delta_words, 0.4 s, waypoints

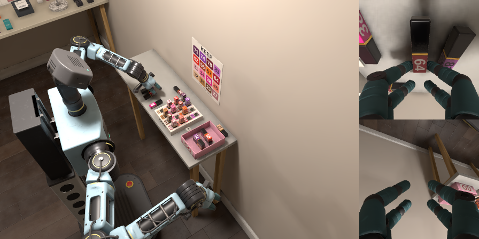R 60 1042 472, 28 88 37, -80 0 60, 27, tips 19 -22 131, 19 21 131, -19 21 131, -19 -21 131. L -177 1195 1171, 36 89 28, -60 -1 80, 18, tips 19 18 131, 19 -16 131, -19 -14 131, -19 16 131. Base. Camera 1228, -3 78 62, 100 4 0

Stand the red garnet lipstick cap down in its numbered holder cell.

R right 0 open 1t500500500i500500500m500500500r500500500 L right 17 up 101 near 19 cw 8 close 3t500499499i500502499m500500500r500500501
